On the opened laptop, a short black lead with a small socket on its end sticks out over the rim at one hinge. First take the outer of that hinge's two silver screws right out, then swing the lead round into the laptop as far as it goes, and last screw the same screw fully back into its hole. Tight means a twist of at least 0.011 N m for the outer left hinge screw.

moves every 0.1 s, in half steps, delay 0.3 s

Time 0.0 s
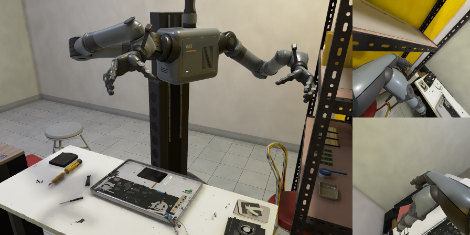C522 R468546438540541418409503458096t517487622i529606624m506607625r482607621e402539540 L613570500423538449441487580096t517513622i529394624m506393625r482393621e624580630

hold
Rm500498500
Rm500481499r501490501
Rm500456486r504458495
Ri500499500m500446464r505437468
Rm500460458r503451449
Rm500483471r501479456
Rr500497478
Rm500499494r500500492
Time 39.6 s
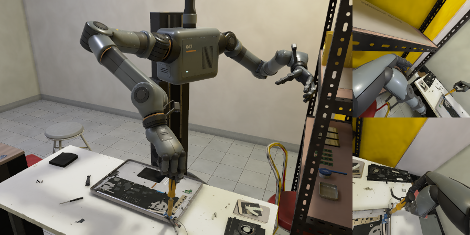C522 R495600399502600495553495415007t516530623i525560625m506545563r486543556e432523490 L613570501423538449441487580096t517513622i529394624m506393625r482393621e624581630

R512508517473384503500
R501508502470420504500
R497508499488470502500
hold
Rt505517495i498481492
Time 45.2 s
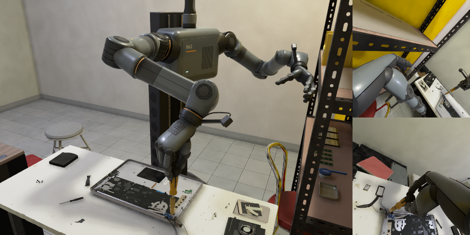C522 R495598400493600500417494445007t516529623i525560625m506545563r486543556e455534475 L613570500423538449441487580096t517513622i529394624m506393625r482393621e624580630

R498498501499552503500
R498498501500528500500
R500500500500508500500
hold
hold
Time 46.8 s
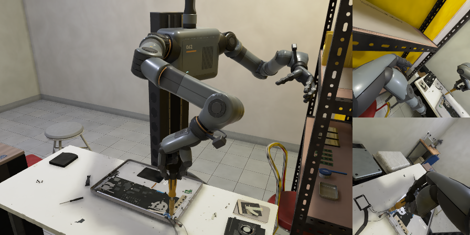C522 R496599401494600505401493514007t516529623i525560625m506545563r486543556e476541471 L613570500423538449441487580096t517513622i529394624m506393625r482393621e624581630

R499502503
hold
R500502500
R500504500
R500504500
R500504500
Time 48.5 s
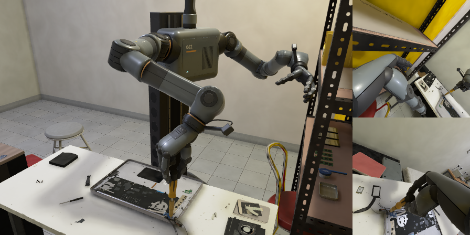C522 R495600400492600500415493447007t516529623i525560625m506545563r486543556e455535475 L613570500423538449441487580096t517513622i529394624m506393625r482393621e624581630

R498500501501400497500
R496498499501404497500
R497498497501410497500
R496498495499424498500
R497498497499438496500
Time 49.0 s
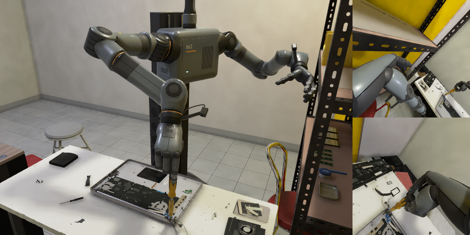C522 R494600400494600494494494400007t516529623i525560625m506545563r486543556e435526487 L613570500423538449441487580096t517513622i529394624m506393625r482393621e624581630

R497498497499446498500
R497498497500450500500
R499500496500450500500
R501498497500448500500
R503498501500446500500
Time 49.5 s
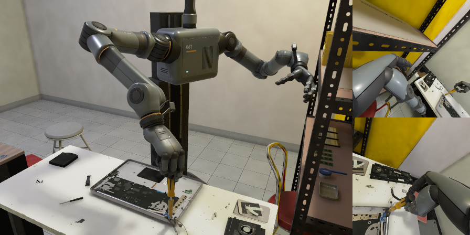C522 R494600400500600492555494417007t516529623i525560625m506545563r486543556e431523491 L613570500423538449441487580096t517513622i529394624m506393625r482393621e624581630

R503498501500446500500e518528479
R501500502502444499500
R501500502502448499500
R503500501500468500500
hold
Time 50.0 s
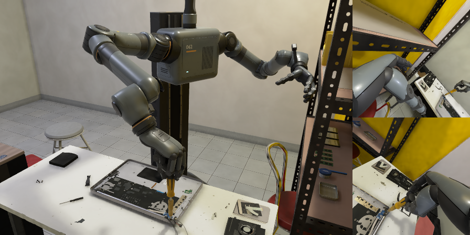C522 R494599399504600493590494457007t516529623i525560625m506545563r486543556e435526487 L613570500423538449441487580096t517513622i529394624m506393625r482393621e624581630

R498500501500498500500
R498500501
hold
R500498500
R499492498
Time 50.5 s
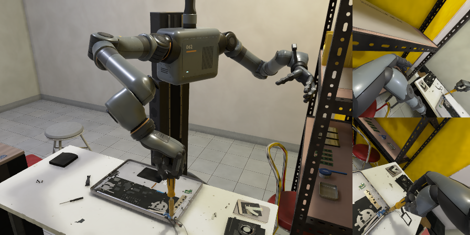C522 R495599400506600494598493481007t516529623i525560625m506545563r486543556e439531484 L613570500423538449441487580096t517513622i529394624m506393625r482393621e624581630

R501486497500504500500
R500490500500524500500
R498496501500544500500
R498500501500554500500
R498500501498556501500
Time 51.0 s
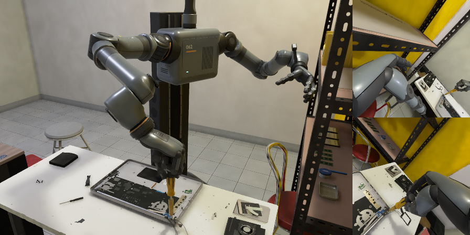C522 R495598399506600495598493479007t516529623i525560625m506545563r486543556e439530484 L613570500423538449441487580096t517513622i529394624m506393625r482393621e624581630

R501500502498556501500
R503498503500554500500
R503498503500554500500
R503500501500554500500
R501500502500556500500
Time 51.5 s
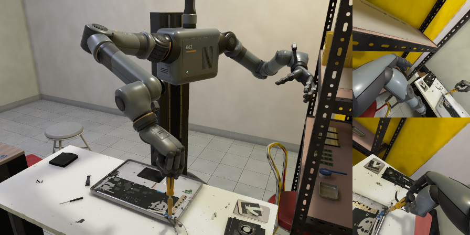C522 R494598399502600492577494436007t516529623i525560625m506545563r486543556e432524490 L613570500423538449441487580096t517513622i529394624m506393625r482393621e624581630

R503500501499566498500
R504498499497582499500
R502498499498592501500
R504498499498598501500e545526459
R504498499499600503500
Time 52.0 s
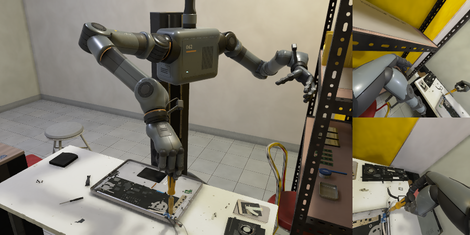C522 R494598400498600493539495408007t516529623i525560625m506545563r486543556e431524491 L613570500423538449441487580096t517513622i529394624m506393625r482393621e624581630

R504498499499600503500
R504500499501602502500
R504500499501602502500e592536455
R504500501501602502500
R504498501501602502500
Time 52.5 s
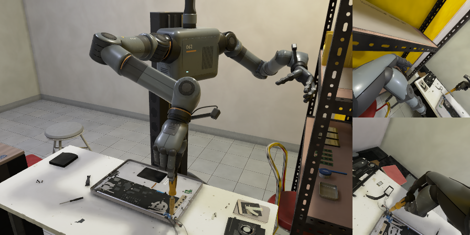C522 R495598400493600496446493416007t516529623i525560625m506545563r486543556e443532481 L613570500423538449441487580096t517513622i529394624m506393625r482393621e624580630

R503500501503590501500e599524480
R503500501500572500500
R503498501500548500500
R501500502
R500498500501504502500
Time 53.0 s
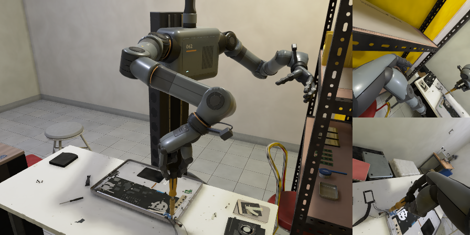C522 R496598400493600504400494494007t516529623i525560625m506545563r486543556e469541472 L613570500423538449441487580096t517513622i529394624m506393625r482393621e624580630

hold
R500500500
hold
hold
hold
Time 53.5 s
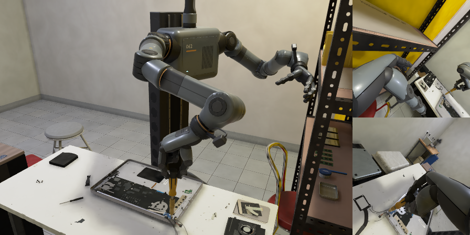C522 R496598401494600505401493516007t516529623i525560625m506545563r486543556e477543471 L613570500423538449441487580096t517513622i529394624m506393625r482393621e624580630

R499500503
R499502503
R499504503
R500506500499500498500
R500506500
R500506500
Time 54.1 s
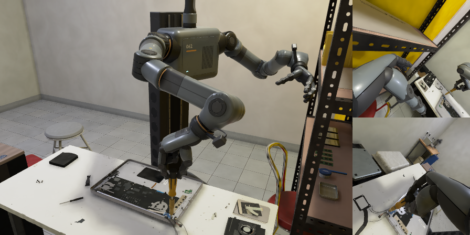C522 R496599401494600505401493515007t516529623i525560625m506545563r486543556e477543471 L613570500423538449441487580096t517513622i529394624m506393625r482393621e624580630

R501506502
R501506502
R498508501
hold
hold
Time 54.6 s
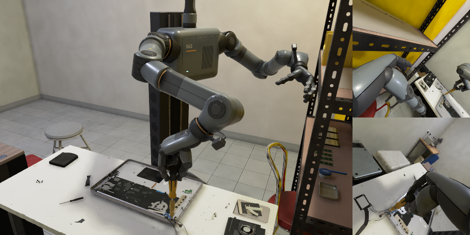C522 R496600401494600505401494515007t516529623i525560625m506545563r486543556e476544471 L613570500423538449441487580096t517513622i529394624m506393625r482393621e624580630

R500508500
hold
R500508500502496499500
R498510501502482499500
R496510501500464500500
R496510501500446500500
R498510501502434499500
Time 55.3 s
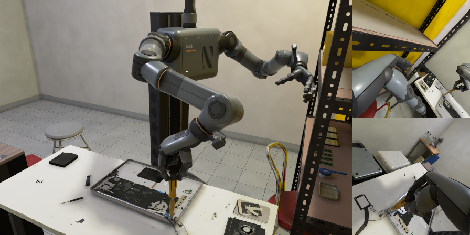C522 R496600401494600505401494514007t516529623i525560625m506545563r486543556e476544471 L613570501423538449441487580096t517513622i529394624m506393625r482393621e624580630

R499510503503440501500e441480513
R499510503503454501500e457478511
R500510500502474499500e476490504
hold
hold
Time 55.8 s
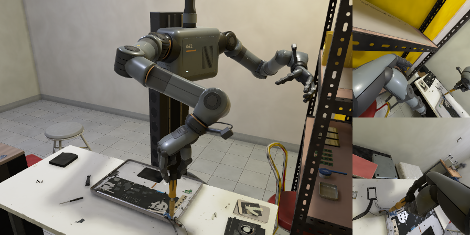C522 R495600401492600501406493468007t516529623i525560625m506545563r486543556e461540473 L613570501423538449441487580096t517513622i529394624m506393625r482393621e624580630

hold
R498510501500480500500
R498510501500458500500
R496508499503440501500
R496508499503426501500
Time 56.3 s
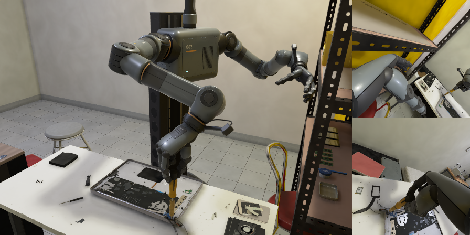C522 R495600401493600501410494457007t516529623i525560625m506545563r486543556e458538474 L613570501423538449441487580096t517513622i529394624m506393625r482393621e624581630

R496508501502418499500
R496508501501418497500
R497506499501418497500
R497506499502416499500
R498506501500416500500
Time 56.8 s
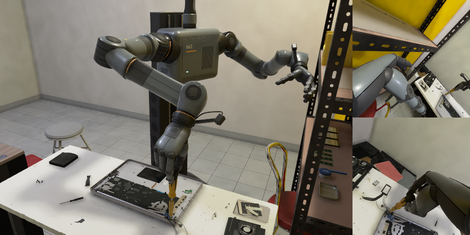C522 R495600400492600497448493415007t516529623i525560625m506545563r486543556e443533481 L613570500423538449441487580096t517513622i529394624m506393625r482393621e624581630

R496504499499418498500
R496504499501426497500
R497506497501434497500
R498506494499438498500
R499504496500442500500
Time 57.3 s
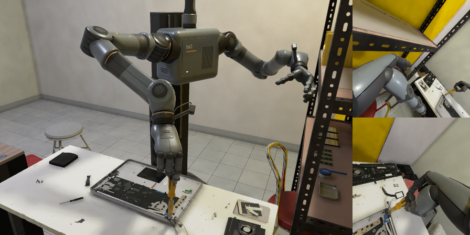C522 R494600399497600493522494403007t516529623i525560625m506545563r486543556e432526490 L613570500423538449441487580096t517513622i529394624m506393625r482393621e624581630

R497504497500446500500
R499504498500446500500
R501504497500442500500
R502504499500438500500
R503504501500442500500
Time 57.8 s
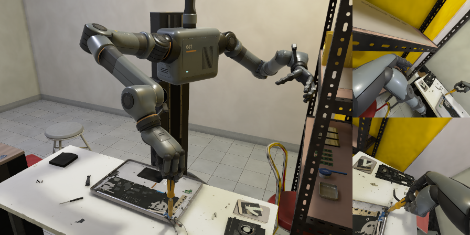C522 R494600399501600493571494430007t516529623i525560625m506545563r486543556e432525490 L613570500423538449441487580096t517513622i529394624m506393625r482393621e624581630

R503504501502450499500
R501502502502466499500
R500504500
hold
R498502501500500500500
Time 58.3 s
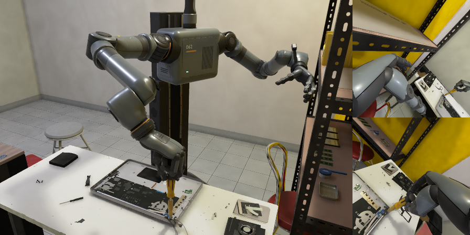C522 R495600399505600494597493475007t516529623i525560625m506545563r486543556e438531484 L613570500423538449441487580096t517513622i529394624m506393625r482393621e624581630

hold
hold
R500496500
R501486502
R501484502500514500500
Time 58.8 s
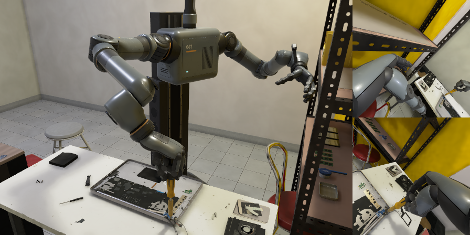C522 R495600399506600494598493481007t516529623i525560625m506545563r486543556e439532483 L613570500423538449441487580096t517513622i529394624m506393625r482393621e624581630

R499492503500532500500
R496498501499548503500
R496500501499558503500
R500500500500560500500
R503500501499558498500
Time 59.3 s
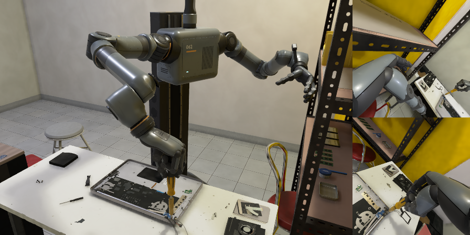C522 R495598399505600494595493470007t516529623i525560625m506545563r486543556e437530486 L613570500423538449441487580096t517513622i529394624m506393625r482393621e624581630

R503498503499556498500
R503498503500556500500
R503500503500558500500
R501502502498566501500
R502498499498578501500t504518494i499483494
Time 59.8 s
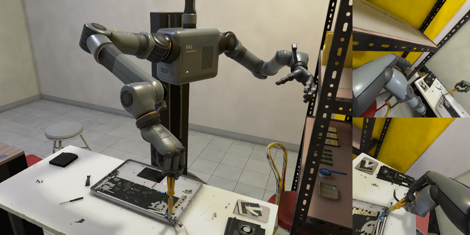C522 R494598399501600493566494425007t516529623i525560625m506545563r486543556e431524492 L613570500423538449441487580096t517513622i529394624m506393625r482393621e624581630

R504498499498588501500
R504498499498594501500
R504496499498600501500
R504498499498602501500
R504498499499602503500
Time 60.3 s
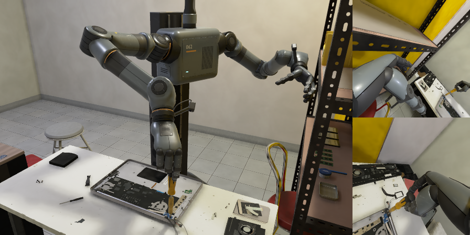C522 R494598400496600494513494401007t516530623i525561625m506545563r486543556e432527489 L613570500423538449441487580096t517513622i529394624m506393625r482393621e624581630

R502500499501602502500e590538453
R504498501501602502500
R504498501501602502500
R504500501503596501500
R503502501503580501500e591512487
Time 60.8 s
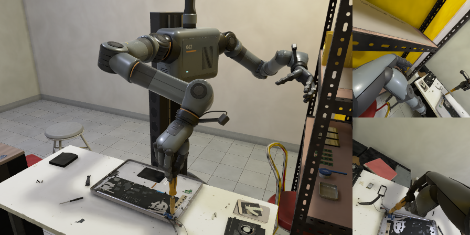C522 R495598400493600499422494438006t516530623i525561626m506545563r486543556e450538477 L613570500423538449441487580096t517513622i529394624m506393625r482393621e624580630

R503500501500556500500e567490491
R500496500498528501500
hold
hold
Ri498481493
